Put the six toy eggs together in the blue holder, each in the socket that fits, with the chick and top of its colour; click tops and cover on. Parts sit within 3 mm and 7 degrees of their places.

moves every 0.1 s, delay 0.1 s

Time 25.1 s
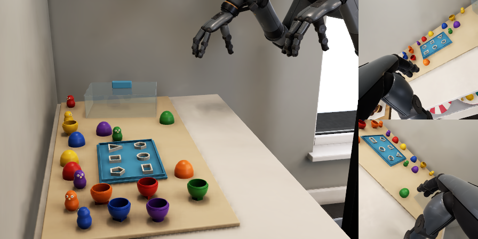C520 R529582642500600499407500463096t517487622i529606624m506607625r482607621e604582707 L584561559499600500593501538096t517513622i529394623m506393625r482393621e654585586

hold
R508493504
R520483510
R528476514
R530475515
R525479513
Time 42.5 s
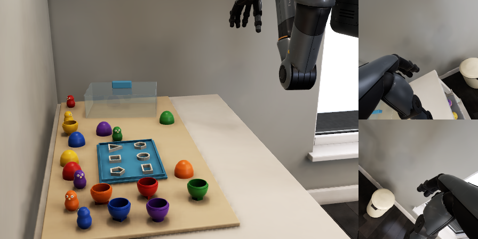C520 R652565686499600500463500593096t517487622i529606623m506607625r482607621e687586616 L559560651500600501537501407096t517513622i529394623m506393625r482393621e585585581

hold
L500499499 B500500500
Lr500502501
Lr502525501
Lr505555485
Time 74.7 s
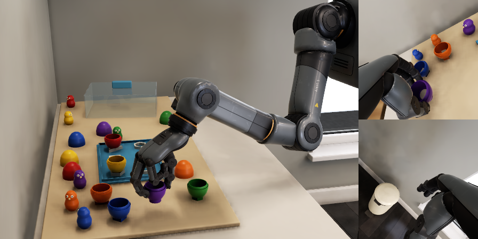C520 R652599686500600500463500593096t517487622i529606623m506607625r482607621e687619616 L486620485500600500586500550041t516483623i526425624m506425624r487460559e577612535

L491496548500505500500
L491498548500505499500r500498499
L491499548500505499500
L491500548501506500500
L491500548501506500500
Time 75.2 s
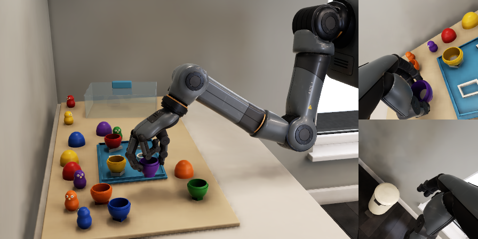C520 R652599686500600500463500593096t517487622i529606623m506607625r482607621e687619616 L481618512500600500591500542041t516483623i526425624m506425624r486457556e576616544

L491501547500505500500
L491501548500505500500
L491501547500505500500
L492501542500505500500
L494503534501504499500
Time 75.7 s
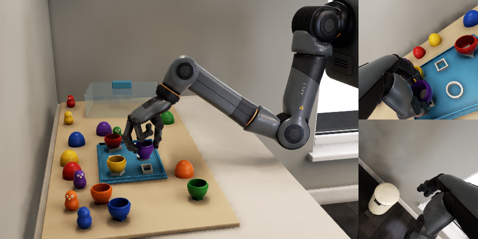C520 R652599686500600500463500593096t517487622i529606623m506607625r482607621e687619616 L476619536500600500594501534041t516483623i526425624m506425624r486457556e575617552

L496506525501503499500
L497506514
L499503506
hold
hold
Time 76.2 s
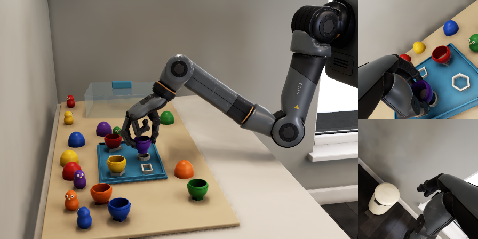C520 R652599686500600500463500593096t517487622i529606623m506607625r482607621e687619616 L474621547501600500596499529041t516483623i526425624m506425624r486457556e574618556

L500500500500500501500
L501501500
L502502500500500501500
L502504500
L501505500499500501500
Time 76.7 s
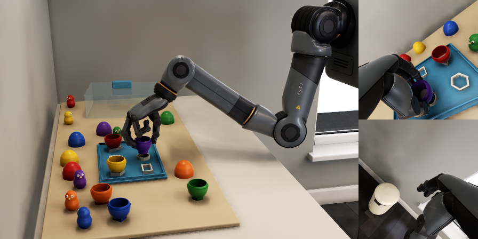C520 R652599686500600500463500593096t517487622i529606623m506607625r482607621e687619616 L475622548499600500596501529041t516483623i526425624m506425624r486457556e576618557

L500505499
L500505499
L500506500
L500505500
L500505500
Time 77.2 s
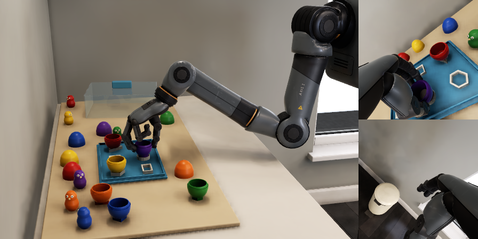C520 R652599686500600500463500593096t517487622i529606623m506607625r482607621e687619616 L475625547498600499596502529041t516483623i526425624m506425624r486457556e577618557

L500505500
hold
hold
Lt502485498i499508499m500507499
Lt500499500i500501500m500501500
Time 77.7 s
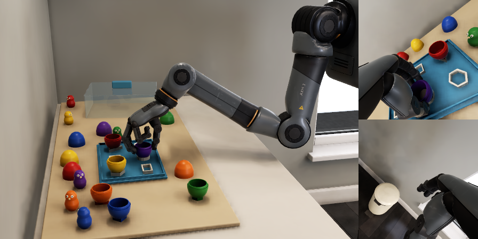C520 R652599686499600500463500593096t517487622i529606623m506607625r482607621e687619616 L475626547498600499596502529041t516483623i526425624m506425624r486457556e578619557

Lt500501500i500499500m500499500
Lt500501500i500498500m500499500
Lt500501500i500498500m500498500
Lt500502500i500498500m500498500
Lt500507500i501494500m500493500r500501503
L500500500t501506500r500502506
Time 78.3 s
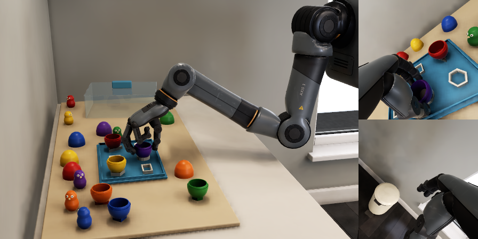C520 R652599686500600500463500593096t517487622i529606623m506607625r482607621e687619616 L475626547498600499596502529047t516486623i526422624m506423624r486457556e578619557

Lt501504500r500502508
Lt501500500
L500495499r500500504
L500486498r500500503
L500479492
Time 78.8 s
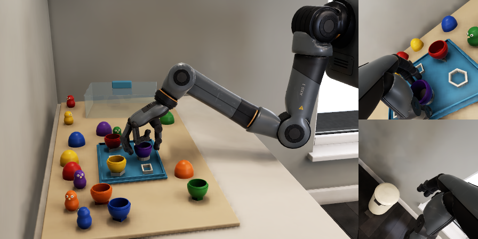C520 R652599686500600500463500593096t517487622i529606623m506607625r482607621e687619616 L475626547498600499596502529057t517490623i527417624m506417624r487459565e578619557

L500476478500498500500
L500478464501495499500
L500482455501492499500
L500486450500490499500
L500489449500490499500
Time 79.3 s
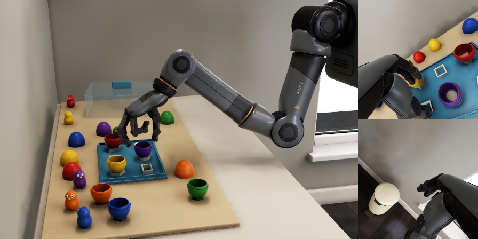C520 R652599686499600500463500593096t517487622i529606623m506607625r482607621e687619616 L475614533499600500593501536057t517490623i527417624m506417624r487460567e571616551

L500491448500490500500
L500493447500489500500
L500495447499489500500
L500496447499490500500
L500498447499490501500
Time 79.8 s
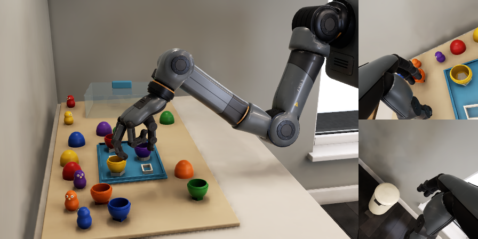C520 R652599686499600500463500593096t517487622i529606623m506607625r482607621e687619616 L475610504500600501584499554057t517490623i527417624m506416624r487460567e565611541

L500499447499490501500
L500500450499490500500
L500501454500491500500
L500502460500492501500
L500503469499494501500
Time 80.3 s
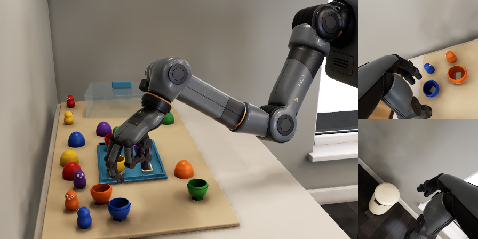C520 R652599686499600500463500593096t517487622i529606623m506607625r482607621e687619616 L474610474500600501572499569057t517490623i527417624m506416624r487460567e559603529

L501503480499496500500
L501501491499498500500
hold
hold
hold
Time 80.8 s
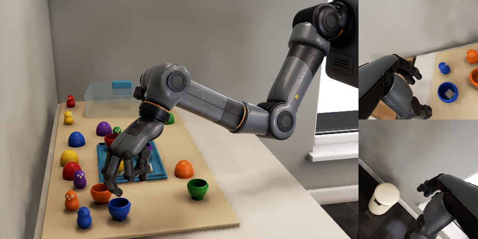C520 R652599686499600500463500593096t517487622i529606623m506607625r482607621e687619616 L474611466500600500568500573057t517490623i527417624m506416624r487460567e559601527

L493508507
L486516513
L484519516
L485519514
L491523509
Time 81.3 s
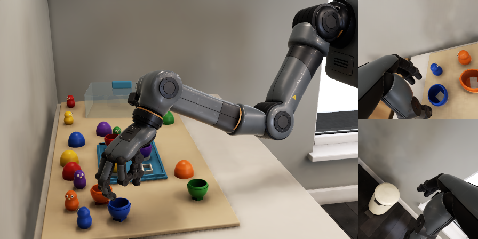C520 R652599686500600500463500593096t517487622i529606623m506607625r482607621e687619616 L469616471500600500568500573057t517490623i527417624m506416624r487460567e557602530

L498526503
L501522500
L501514500
L500506500
hold
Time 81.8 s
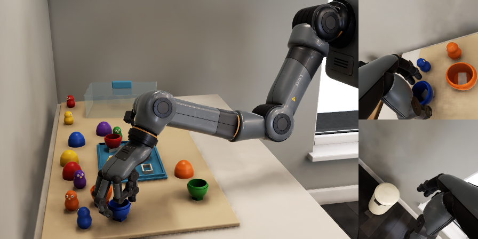C520 R652599686500600500463500593096t517487622i529606623m506607625r482607621e687619616 L467628473500600500568500573057t517490623i527417624m506416624r487460567e559605533

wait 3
Lt500497500i500503500m500503500
Lt500494500i499505500m500505500
Lt500495500
Lt500495500i500505500m500505500
Lt500496500i500505500m500505500
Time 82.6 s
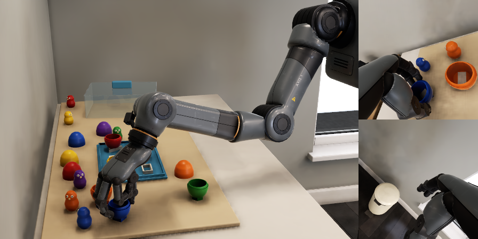C520 R652599686500600500463500593096t517487622i529606623m506607625r482607621e687619616 L467628473500600500568500573048t517486623i526421624m506421624r487460567e559605533

Li500505500m500505500
Lt500501500i500499500m500505500
Lt500491499i500503500m500503499r500500499
Lt501480497i499508499m500507498r500500497
Lt502472494i499513498m500510497
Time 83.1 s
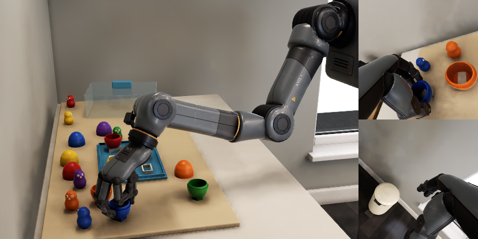C520 R652599686500600500463500593096t517487622i529606623m506607625r482607621e687619616 L467628473500600500568500573044t517484624i526424625m506425625r487459566e559605533

Lm500511496r500500497
L500499500t503474494i499515497m500514496r500500497
L500496500r500500497
L500487501r500500497
L500479504r500500497
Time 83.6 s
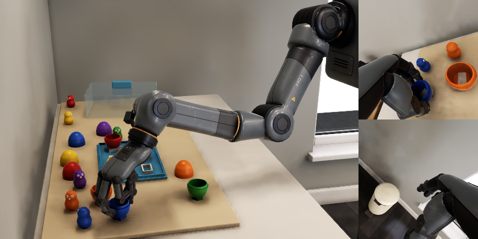C520 R652599686500600500463500593096t517487622i529606623m506607625r482607621e687619616 L467627473500600500568500573041t517482624i526424625m506425624r487459561e559604533

L498473513500503500500
L495470523500508500500t503473493r500499497e498498499
L494472535500513500500
L493477543500516499500
L492483548500517499500r500499499
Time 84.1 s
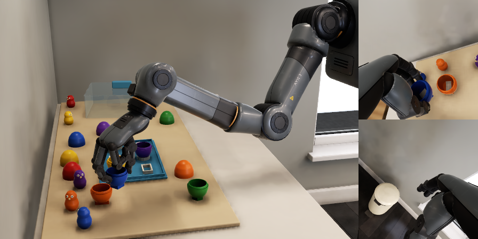C520 R652599686500600500463500593096t517487622i529606623m506607625r482607621e687619616 L465612485499600500578501562041t517482623i526424625m506425624r487459557e557604533

L491488550501518500500
L491494551501518500500
L491498552501518499500
L491502552501517499500
L491505551500517500500
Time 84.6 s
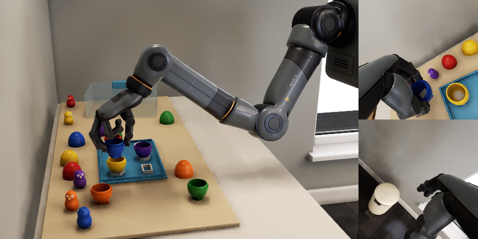C520 R652599686500600500463500593096t517487622i529606623m506607625r482607621e687619616 L461608513500600500594500533041t517482623i526424625m506425624r486458557e557606539

L491509551500518500500
L492512549501518500500
L493516543501516500500
L494520535501514500500
L496522522501511500500
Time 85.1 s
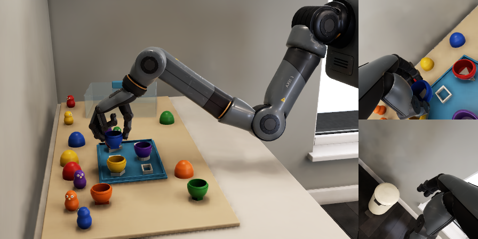C520 R652599686500600500463500593096t517487622i529606623m506607625r482607621e687619616 L456614539500600499600500501041t517482623i526424625m506425624r486458557e557609545

L499521510500507500500
L500513504
hold
hold
L501500499501500500500
L501501499501501501500
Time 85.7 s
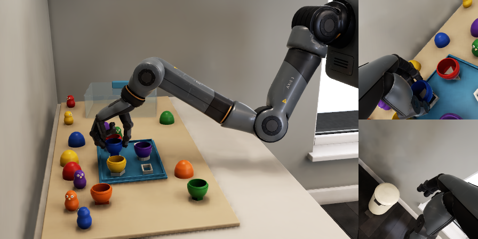C520 R652599686499600500463500593096t517487622i529606623m506607625r482607621e687619616 L455621544500600499600500492041t517482623i526424625m506425624r486458557e559610546

L501502499
L501504500
L501505500
L500505500
L500505500
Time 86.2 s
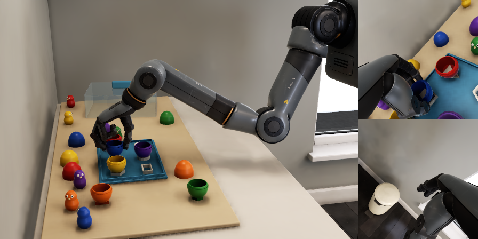C520 R652599686499600500463500593096t517487622i529606623m506607625r482607621e687619616 L456623544499600500600501492041t517482623i526424625m506425624r486458557e561611546

L500505500
L500505500
L500505500
L501504500
hold
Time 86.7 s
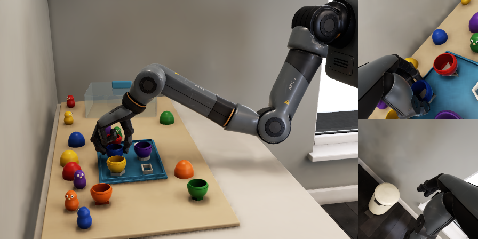C520 R652599686500600500463500593096t517487622i529606623m506607625r482607621e687619616 L456626544499600500600501492041t517482623i526424625m506425624r486458557e562612547

hold
L500502500t503477495i499512498m500511497
Lt501490499i500505500m500505499
Lt500501500i500499500m500499500
Li500499500m500499500
Lt500501500i500498500m500498500
Lt500502500i500498500m500498500
Lt500505500i500496500m500496500
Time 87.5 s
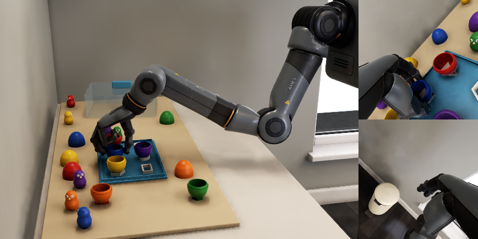C520 R652599686500600500463500593096t517487622i529606623m506607625r482607621e687619616 L456626544499600500600501492046t517484624i526422625m506423625r486458557e562612547

Lt500507500i501493500m500493500r500501505
Lt500505500i500496500m500495500r500502506
Lr500502507
L500499500r500501505
L501491499r500500504
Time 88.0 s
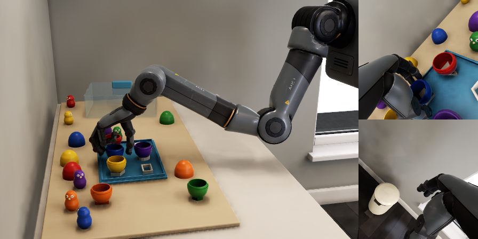C520 R652599686500600500463500593096t517487622i529606623m506607625r482607621e687619616 L456626544499600500600501492057t517490624i527416625m506417625r487460563e562612547

L502482498
L510477490500499500500
L520476480500496500500
L528479472500493500500
L534483466500490499500t500499500
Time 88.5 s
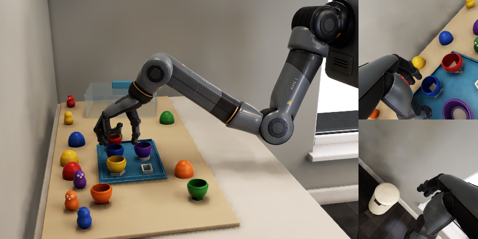C520 R652599686500600500463500593096t517487622i529606623m506607625r482607621e687619616 L464615536499600500600501497058t517491624i527416625m506417625r487460566e564612543

L537487463500488499500
L538491462500487499500
L538494463500487499500
L539495463500487499500
L540496463500487499500
